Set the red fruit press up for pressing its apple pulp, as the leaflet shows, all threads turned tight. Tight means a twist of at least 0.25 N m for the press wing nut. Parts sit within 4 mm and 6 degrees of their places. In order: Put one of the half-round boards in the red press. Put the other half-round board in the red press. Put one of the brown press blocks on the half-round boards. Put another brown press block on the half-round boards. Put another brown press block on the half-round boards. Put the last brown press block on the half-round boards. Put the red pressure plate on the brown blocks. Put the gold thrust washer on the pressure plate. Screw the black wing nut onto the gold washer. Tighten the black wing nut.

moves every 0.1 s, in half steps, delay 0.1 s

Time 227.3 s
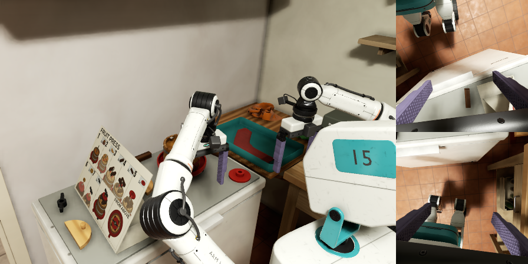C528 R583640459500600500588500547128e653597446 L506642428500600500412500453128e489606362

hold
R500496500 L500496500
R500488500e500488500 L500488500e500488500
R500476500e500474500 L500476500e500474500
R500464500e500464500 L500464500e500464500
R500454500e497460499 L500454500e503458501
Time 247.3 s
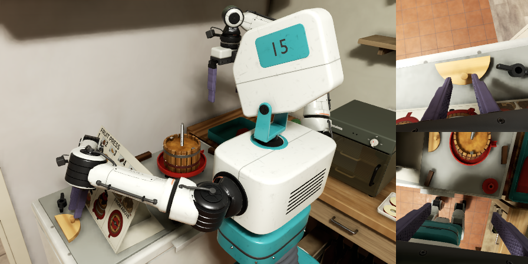C528 R528599503500600500575500566128e599556507 L395698457473594478436500577042e435611404

L482540496
L487534496502500499500
L494520496
hold
hold
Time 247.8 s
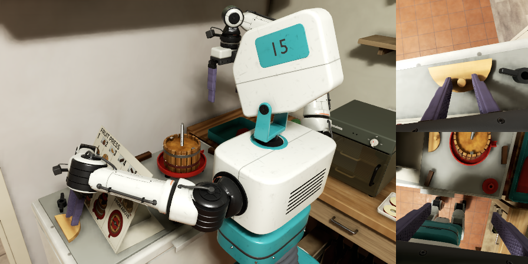C528 R527599503500600500575500566128e599556507 L392706456474594478436500577042e435615405

L500500500500500500467
L500500500
hold
hold
hold
hold
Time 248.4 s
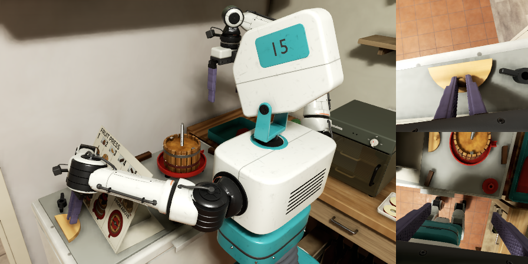C528 R527599503500600500575500566128e599556507 L392706456474594478436500577016e435615405

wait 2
L502478504500506500500
L506454508501514502500
L513438512501524502500
L517432516498532501500
L519430520497536499500e504458482
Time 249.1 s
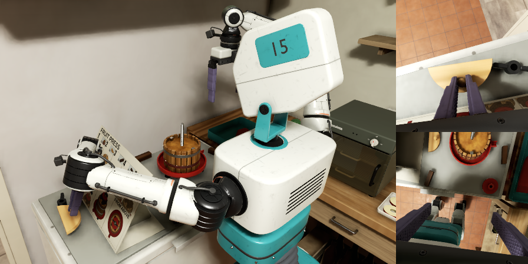C528 R528599503500600500575500566128e599556507 L394693459470594483450499587016e435609401

L517430521499536498500
L519430520500536500500
L520430521500536500500
L520428521500536500500
L520428521500536500500
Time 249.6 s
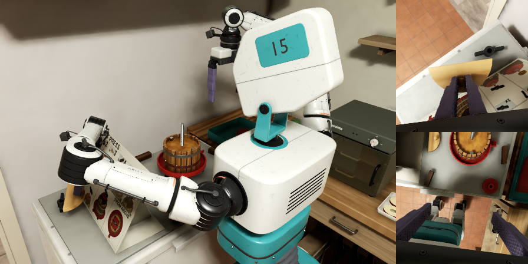C528 R527599503500600500575500566128e599556507 L399676464466594493480500598016e436601396

L521430523500538500500
L521432523499538498500
L521432523499536498500
L522430527500536500500e511472495
L523432529501536502500
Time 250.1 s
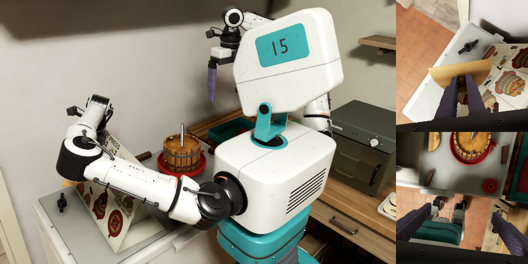C528 R527599503500600500575500566128e599556507 L405655471466594507519500598016e438593392

L523432529500536500500
L525436532500536500500
L526438538500536500500
L531442543500538500500
L535448547502538499500
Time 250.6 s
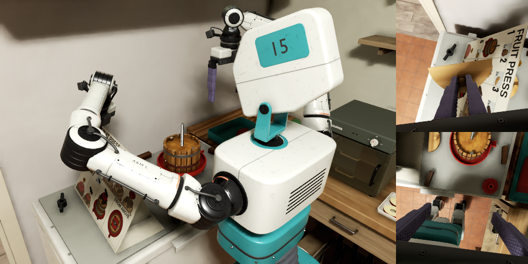C528 R527599503500600500575500566128e599556507 L411639480470594516549500587016e440588394

L538458553502536499500
L539466556500536500500
L544478561501536502500
L548488561501536502500
L552498559500538500500
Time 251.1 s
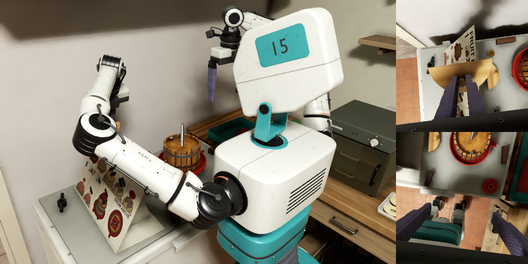C528 R527599504500600500575500566128e599556507 L422629495477594526576500565016e443586404

L554504558502538499500e514500538
L553512556502536499500
L554516554502536499500
L557522552500536500500
L556526548500536500500
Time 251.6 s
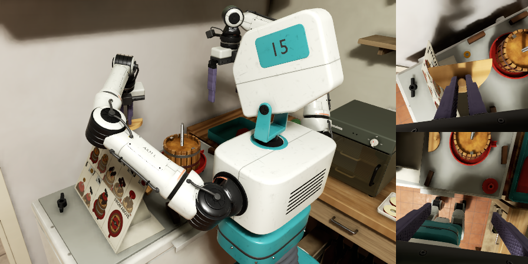C528 R527599503500600500575500566128e599556507 L438633512490594532595500531016e447588418

L555528546502538499500
L554530545502538499500
L555534542500536500500
L555536542501536502500
L554538540503536501500
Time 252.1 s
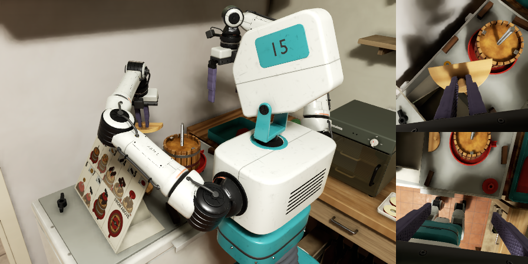C528 R527599503500600500575500566128e599556507 L452641524500594534600500499016e450592426

L553540538502536499500
L552544537500536500500
L551546535500536500500
L551546535502536499500
L550548533502536499500
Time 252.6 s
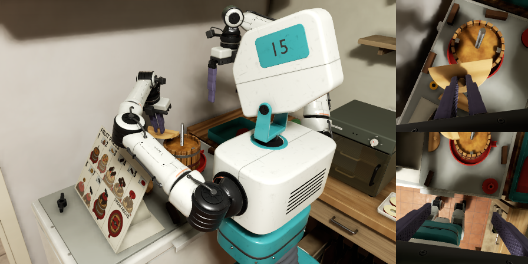C528 R528599504500600500575500566128e599556507 L466653535512594532594500465016e455600438

L547550530500536500500
L543548528500536500500
L536542522500530500500
L523534515501522502500
L511518508
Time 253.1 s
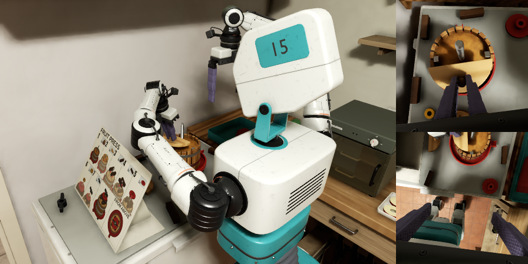C528 R528599504500600500575500566128e599556507 L478666543522594526577500436016e466611450

L504506503502502499500
hold
hold
hold
L501502502
L504506503
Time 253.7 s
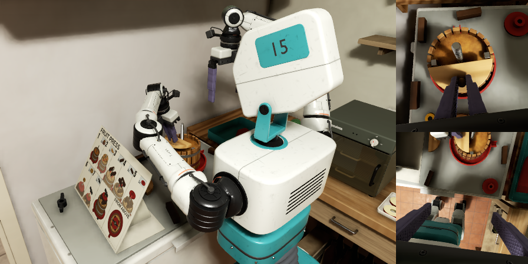C528 R527599504500600500575500566128e599556507 L478667543523594527576500435016e466611450

L504510504
L504510504
L504508503502502499500
L504508503
L501510502
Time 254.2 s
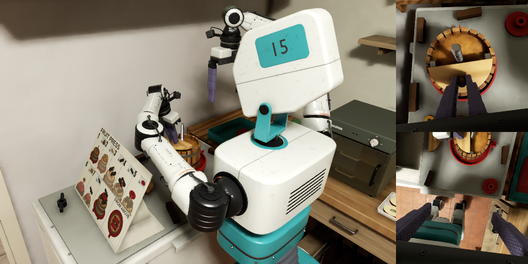C528 R528599504500600500575500566128e599556507 L479670544523594527576500435016e467613451

L500510500
L500510500
L500510500
L500510500
L500510500
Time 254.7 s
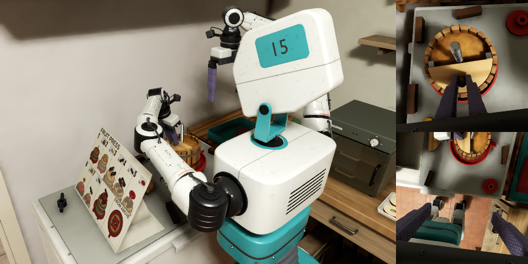C528 R527599504500600500575500566128e599556507 L480673544523593527576500435016e466614451

L500510500
L500510500
hold
hold
hold
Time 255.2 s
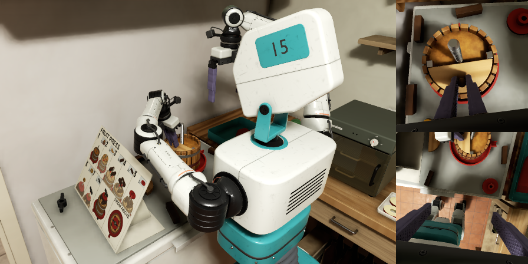C528 R528599503500600500575500566128e599556507 L480674544523593527576500435016e466615451

L499504498498500501513
hold
hold
hold
hold
hold
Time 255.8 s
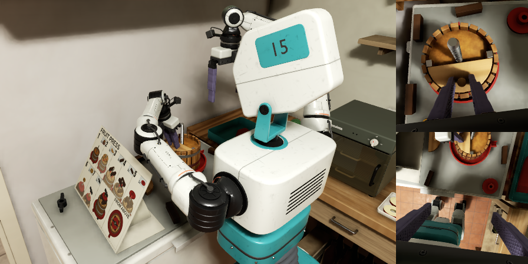C528 R527599503500600500575500566128e599556507 L479675544523594527576500435029e466615451

L501492502
L501474502
L497454495498502501500
L490444480494510505500
L481438467489518510500
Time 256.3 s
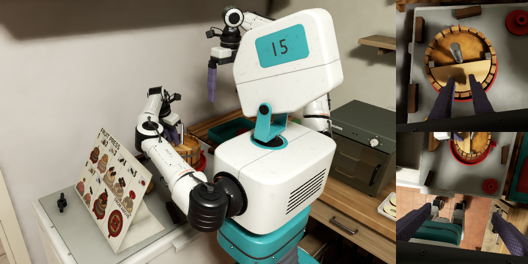C528 R527599504500600500575500566128e599556507 L479670544523594526575500434029e467613451

L474436453487522513500
L472434445486524516500
L469432439485524519500
L468432440485524519500
L469436442487524518500
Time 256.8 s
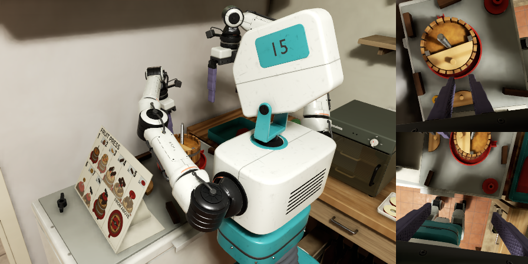C528 R527599503500600500575500566128e599556507 L472650529512599509559500419029e470599450

L469442448488522517500
L475452459492518515500
L484466472494514510500
L493484486
hold
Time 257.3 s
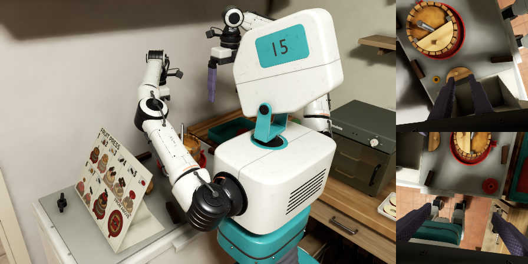C528 R528599503500600500575500566128e599556507 L466637518500600500544500410029e470592446

hold
hold
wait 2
B500500506
B500500520
L497500499 B500500536
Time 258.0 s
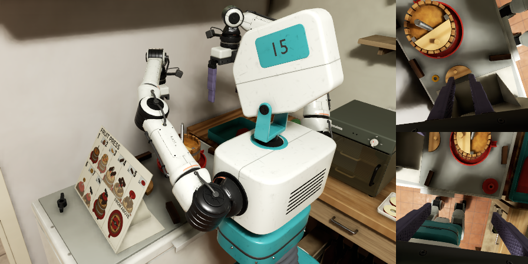C528 R527599503500600500575500566128e598556507 L465637517500600499544499410029e470592446

R496500497 L496500496 B500500550
B500500560
B500500566
B500500568
B500500565
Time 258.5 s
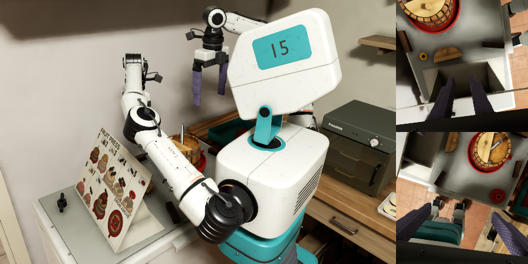C528 R509599493500600500558500581128e575556513 L445637493500600500563500422029e465592421

B500500557
R500500500 B500500545
B500500531
L501500502 B500500515
R502500504 L502500504
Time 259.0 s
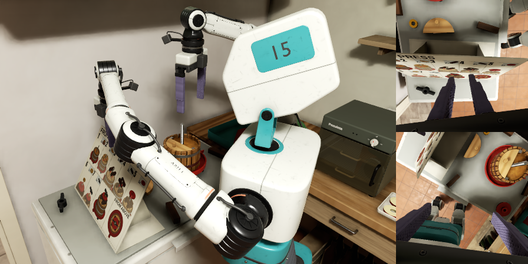C528 R496599482500600500543500590128e560556513 L434637471500600500576500435029e466592406

hold
hold
hold
R487524509e486516521
R475548522500498500500e477528534
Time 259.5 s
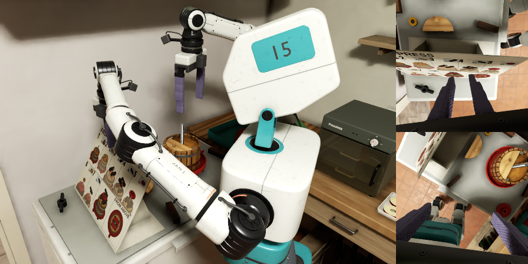C528 R497599482500600500543500590128e561556513 L434637471500600500576499435029e466592407

R465570533500492500500e475530535
R460582536500486500500e476530532
R459586534500484500500
R459586534500482500460
R458588537500482500460
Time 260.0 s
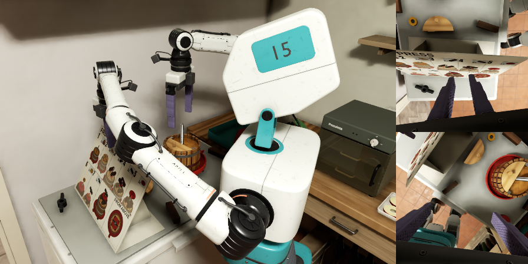C528 R487618490500600500535500594128e553564522 L434637471500600500576500435029e466592407

R458588537501482502460e474534524
R458586537501482502460e474534520
R458586537501482502460e470538520
R456586538501482502460e466542517
R454586539500482500460e466542513
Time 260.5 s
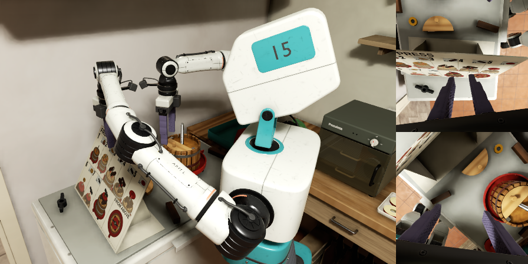C528 R474645501500600500516500599088e542577530 L434637471500600500576500435029e466592407

R455584536500482500460e464544509
R455584536501482502500e464546509
R456586538501480502500e465550506
R456586538501480502500e463552503
R457588535501482502500e464554500
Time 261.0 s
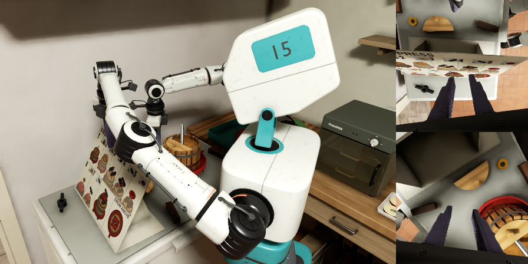C528 R462669511501600500498500600042e532591531 L434637471500600500576500435029e466592407

R458588532501482502500e462556497
R460588531501482502500e463558494
R465584529501484502500e469554491
R475572522501488502500
R484556513
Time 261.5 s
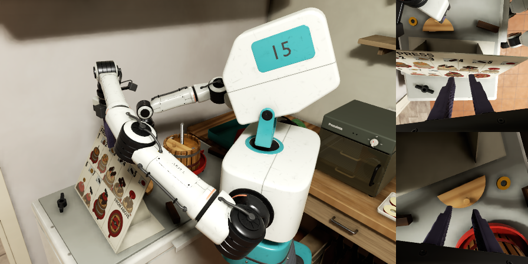C528 R452690519501600500483500598042e523604529 L434637471500600500576500435029e466592407

R491530504
R496508502
hold
hold
hold
R500518500
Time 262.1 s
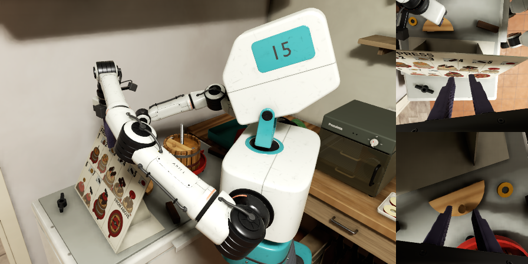C528 R449698520500600500480500598042e521609528 L434637471500600500576500435029e466592407

R499536498
R499542498497498499500
R499534498
R499520498500500500500
hold
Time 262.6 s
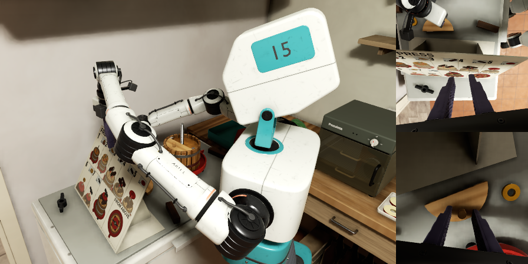C528 R449707520500600499479501598042e520615528 L434637471500600500576499435029e466592407

R500500500
R501500502500500500467
hold
R500500500
hold
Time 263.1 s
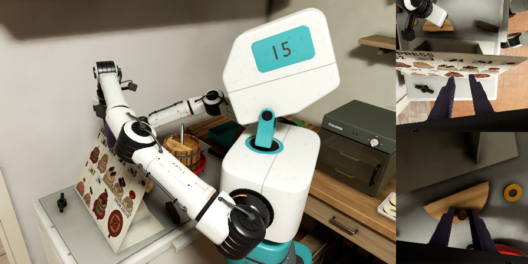C528 R449707520500600500480500598017e520615528 L434637471500600500576500435029e466592407

hold
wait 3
R500474500e504480500
R502446504501500502500e511460504
R509422513
R517410521
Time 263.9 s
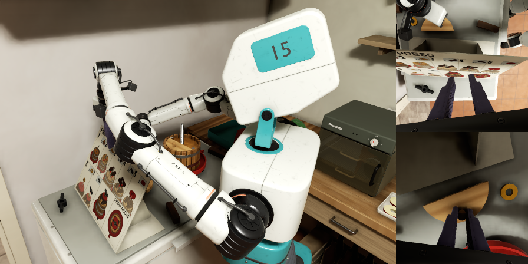C528 R449701521499600500480500598017e521610528 L434637471500600500576499435029e466592407

R522404527499498498500
R527406531e534454514
R530408534500496500500e537454515
R532410537e538458514
R534414541500496500500e538464512
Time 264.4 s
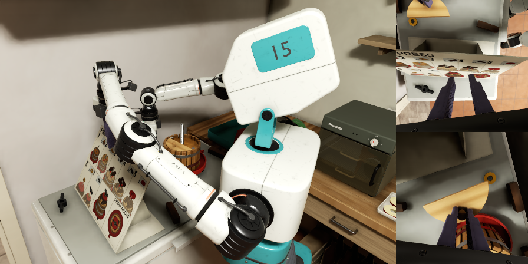C528 R456673529499600500477500597017e533595534 L434637471500600500576499435029e466592407

R537416542
R538416544499498498500
R541418546501496497500
R548424550502496499500
R553432552e544476512
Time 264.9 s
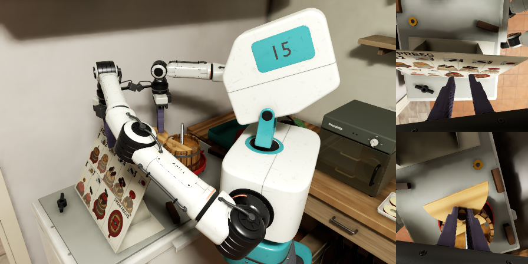C528 R467650542500600500474500597017e543588538 L434637471500600500576499435029e466592407

R559442555500498500500e547480512
R565452562500496500500e550488515
R571470565500496500500e555498520
R576488562499496498500e558506522
R576512558
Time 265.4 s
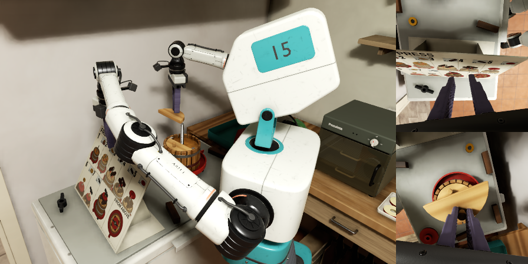C528 R484638559499600500471500596017e558586543 L434637471500600500576499435029e466592407

R573534551502496499500
R551562530
R528584506500498500500
R506594490499496498500e521532514
R494592483e508532512
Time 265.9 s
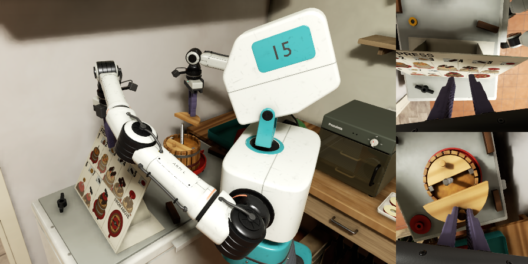C528 R498653567499600500468499595017e571595550 L434637471500600500576499435029e466592407

R491576482500498500500e499534512
R494554487
R497528495
hold
hold
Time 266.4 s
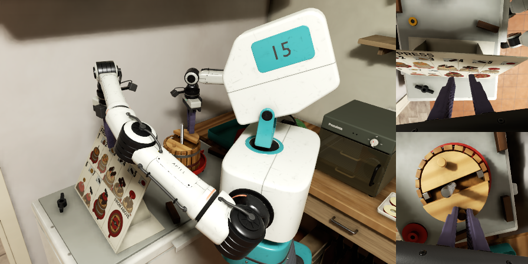C528 R497668564500600501467499594017e571601552 L434637471500600500576499435029e466592407

hold
R499500498
R496504496500498500500
R495508494
R496508496
R496508497
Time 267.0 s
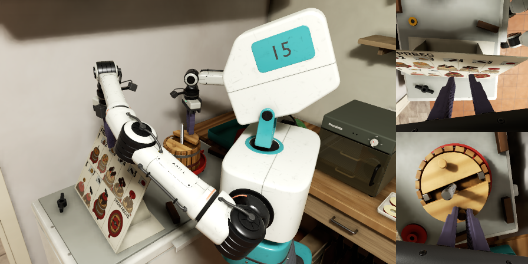C528 R496670563500600500466500594017e570601552 L434637471500600500576500435029e466592407

R498508496
R498508496
R499508498498500501500
R500510500
R500510500
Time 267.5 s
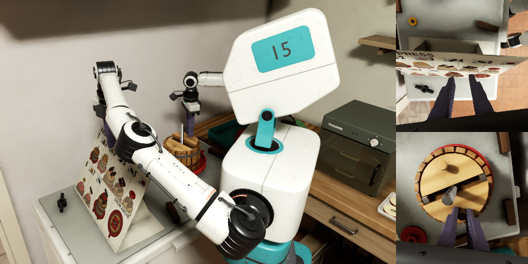C528 R495672563500600500466500594017e570602552 L434637471500600500576500435029e466592407

R500510500
R500510500
R500510500
R500510500
R500508500
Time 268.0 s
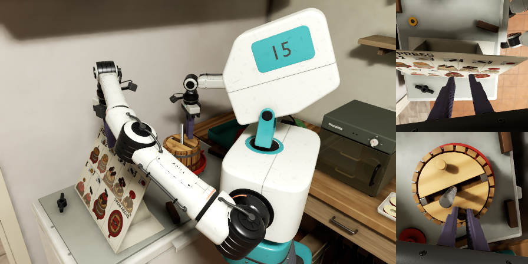C528 R495675563499600500466500594017e570603552 L434637471500600500576499435029e466592407

hold
hold
R500502500500500500513
hold
R500500500
hold
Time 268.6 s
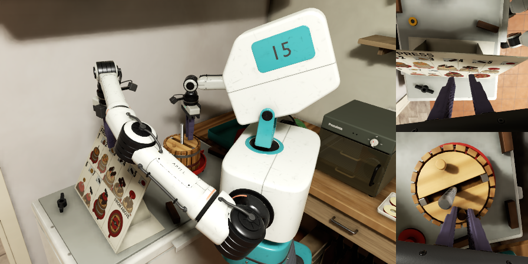C528 R495676563500600500466500594030e570603552 L434637471500600500576500435029e466592407

R500488500
R500468500502500499500
R492454506500506500500
R477454516499516503500
R459462525499524507500e470480490
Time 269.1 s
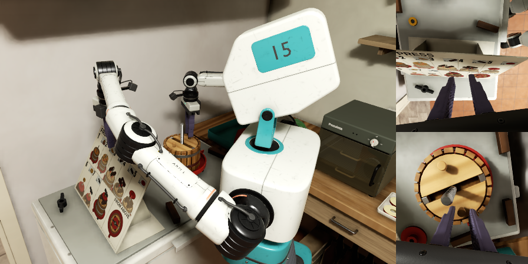C528 R495670563499600500468500595030e569602552 L434637471500600500576500435029e466592407

R444472531498530510500e453480488
R432482530498534510500
R425496524500534509500
R422508519501532511540
R423520512501532511540
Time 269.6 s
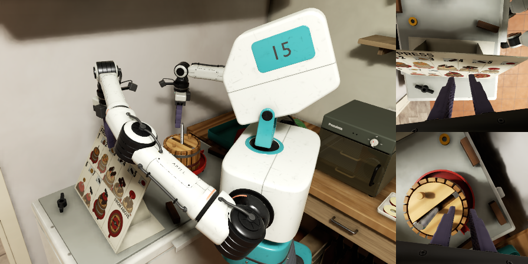C528 R479663570492600499496500600030e556599548 L434637471500600500576500435029e466592407

R427528506503532510540
R430534499504532512540
R434538493504532512540
R438544489505532511540e463512485
R442548487505534511540e465510484
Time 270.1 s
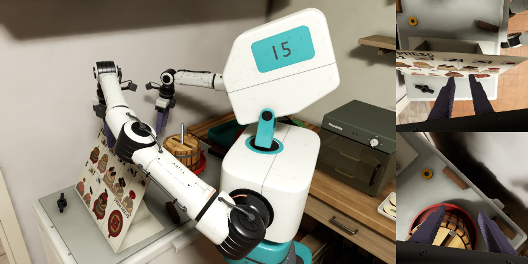C528 R457672570482598505529500596070e539604542 L434637471500600500576500435029e466592407

R445552485504532509540
R450556485504532509527
R456560484504532509500
R463560489507532510500
R466560495507532510500
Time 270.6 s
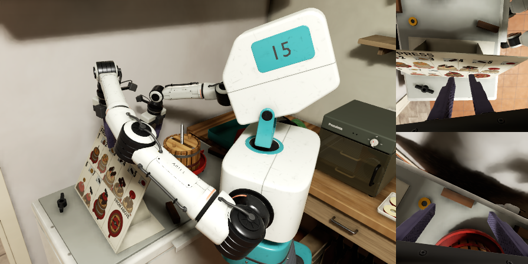C528 R443688566478596516558500582122e530610537 L434637471500600500576500435029e466592407

R475556499505526506500
R485546505504520504500
R490528507504514503500
R496510502501506502500
R500502500
